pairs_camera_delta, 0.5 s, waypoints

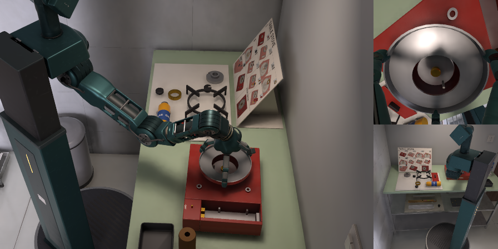R 136 136 1657, -1 71 70, -91 29 -30, 148, tips 0 -96 145, 84 49 143, -84 49 144. Base. Camera 1370, 1 -71 -70

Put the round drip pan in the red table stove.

position x=-2 y=+14 z=+17 rotation rx=-0.5 ry=+0.4 rz=+0.3 thumb thumb_x=+0 thumb_y=+30 thumb_z=+9 index index_x=-42 index_y=-24 index_z=+11 middle middle_x=+42 middle_y=-24 middle_z=+11 | base forward=+0 left=+0 turn_left=+0.0
